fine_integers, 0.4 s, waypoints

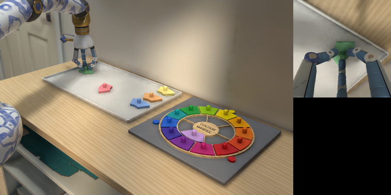R 668 258 33, 4 1 -100, 100 0 4, 22, tips 0 -19 147, 17 10 146, -16 9 147. Base. Camera -146 -821 543, 67 59 -44, 67 -74 3
66841,25833,3317,22043,22053,628,2215,0,-1902,14655,1684,971,14641,-1632,928,14674,0,0,0

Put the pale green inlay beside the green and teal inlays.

66868,25859,3196,22038,22051,646,907,0,-1177,14561,1079,612,14551,-959,536,14534,-4,-21,-1
